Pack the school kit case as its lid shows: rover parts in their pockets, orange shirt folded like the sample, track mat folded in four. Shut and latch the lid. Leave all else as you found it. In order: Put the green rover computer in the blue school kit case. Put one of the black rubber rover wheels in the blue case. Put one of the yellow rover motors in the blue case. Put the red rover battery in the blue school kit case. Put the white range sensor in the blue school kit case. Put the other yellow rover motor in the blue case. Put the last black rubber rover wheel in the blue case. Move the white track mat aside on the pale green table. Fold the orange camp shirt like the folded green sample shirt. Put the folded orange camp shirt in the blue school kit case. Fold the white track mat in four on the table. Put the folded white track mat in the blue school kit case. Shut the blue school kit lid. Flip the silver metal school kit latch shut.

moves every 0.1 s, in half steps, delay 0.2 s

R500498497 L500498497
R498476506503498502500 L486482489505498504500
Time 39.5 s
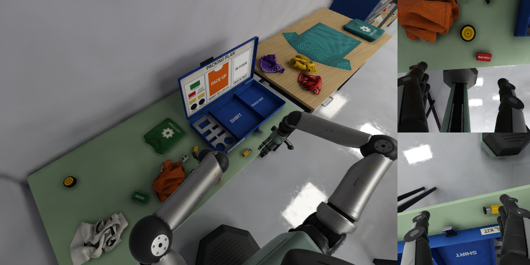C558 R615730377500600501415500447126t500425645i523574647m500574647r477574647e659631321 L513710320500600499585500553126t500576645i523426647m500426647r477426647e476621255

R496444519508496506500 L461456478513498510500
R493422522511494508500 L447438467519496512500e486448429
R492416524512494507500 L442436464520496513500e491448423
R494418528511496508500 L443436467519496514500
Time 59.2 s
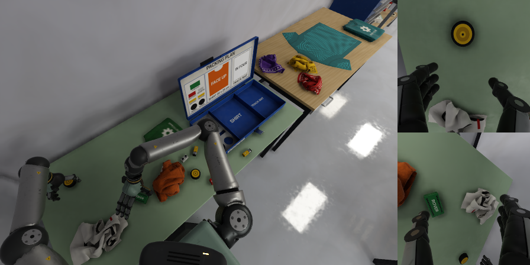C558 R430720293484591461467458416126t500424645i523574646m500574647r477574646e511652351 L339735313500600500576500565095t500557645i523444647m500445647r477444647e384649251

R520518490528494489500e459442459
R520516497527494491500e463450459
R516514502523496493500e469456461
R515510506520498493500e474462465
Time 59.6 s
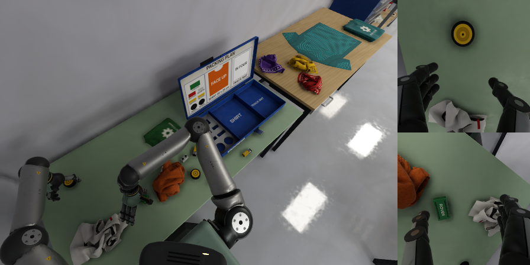C558 R434725291493598481469479407126t500424645i523574646m500574647r477574646e502639342 L339735313500600500576500565095t500557645i523444647m500445647r477444647e384649251

R516508509519498494500e479468469
R514506508516498495500e483474472
R511504506512498497500e487480478
R508502506510498497500e489486484
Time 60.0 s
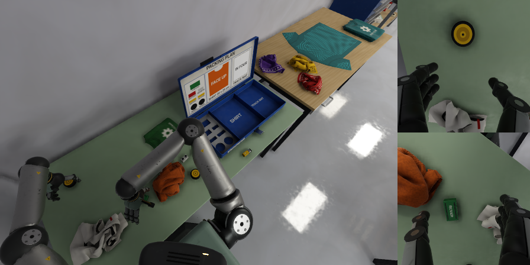C558 R437727293498600495470495405126t500424645i523574646m500574647r477574646e497632335 L339735313500600500576500565095t500557645i523444647m500445647r477444647e384649251

R506502505507500498500e493492490
hold
hold
hold
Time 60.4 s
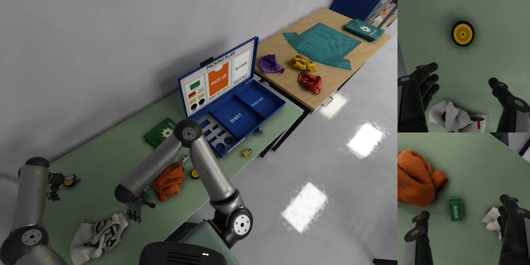C558 R438728294500600500470500404126t500424645i523574646m500574647r477574646e496629332 L339735313500600500576500565095t500557645i523444647m500445647r477444647e384650251

R503498500
hold
hold
hold
R503500502
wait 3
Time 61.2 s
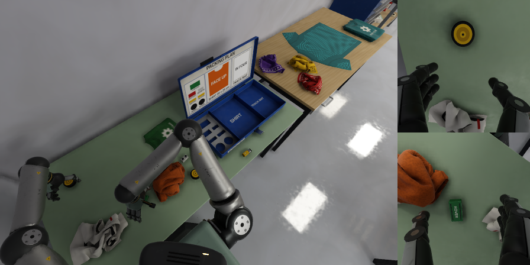C558 R438728295500600500470500405126t500424645i523574646m500574647r477574646e496629333 L339735313500600500576500565095t500557645i523444647m500445647r477444647e384649251

B503500500
B512500500
B524500500
B533500500
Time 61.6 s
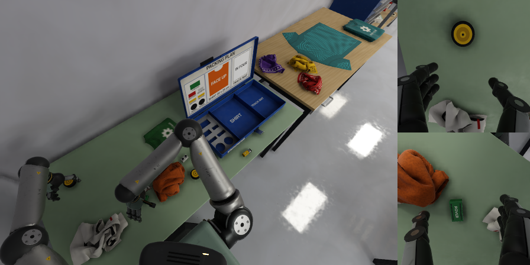C558 R437728295500600500470500404126t500424645i523574646m500574647r477574646e495629334 L338734314500600500576500565095t500557645i523444647m500445647r477444647e383650252

B536500500
B531500500
B520500500
hold
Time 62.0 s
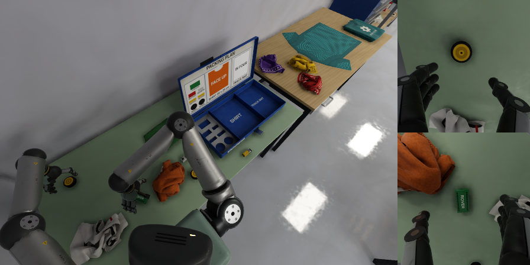C558 R427729307500600499470500405126t500424645i523574646m500574647r477574646e485630346 L328736326500600499576500565095t500557645i523444647m500445647r477444647e374650264

hold
R506496495
hold
hold
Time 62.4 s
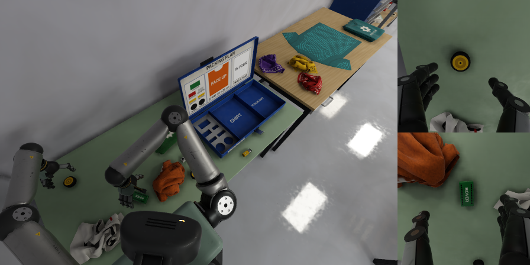C558 R427728308500600500471500404126t500424645i523574646m500574647r477574646e485629347 L327734327500600500576500566095t500557645i523444647m500445647r477444647e372649264

hold
hold
hold
hold
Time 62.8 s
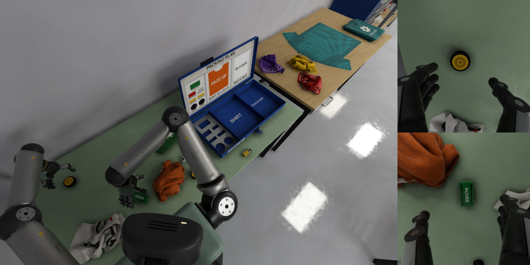C558 R426729309500600500470500405126t500424645i523574646m500574647r477574646e484629347 L327735328500600500576500565095t500557645i523444647m500445647r477444647e373649265

hold
R500504500500514500500t500503500i500497500m500498500r500497500 L494520501t500498500i500501500m500503500r500501500
R501508498500528500500t500506500i500494500m500494500r500494500 L487540500i500499500m500501500r500499500
R502510497500530500500t500509500m500491500 L486548499t500493500i500503500m500504500r500503500
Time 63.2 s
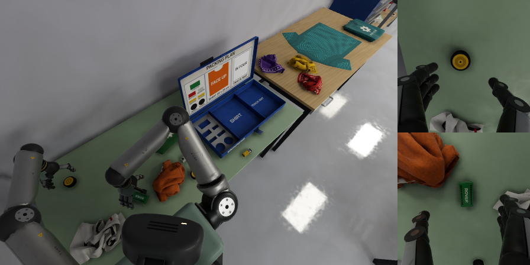C558 R426728309500600500469500405126t500424645i523574647m500574647r477574647e484630347 L327735327500600500576500565095t500557645i523445647m500445647r477444647e373651265

R502510497500530500500t500504500i500495500m500496500r500495500 L487544500t500499500i500500499m500502500r500500499
R502510497502532501500t500503500i500495500m500496500r500495500 L494526501t500498500i500504500m500502500r500504500
R502510497502532501500t500502500 L501506498t500493500i500504500m500505500r500504500
R502510497500532500500 Lt500501500i500501500m500501500r500501500
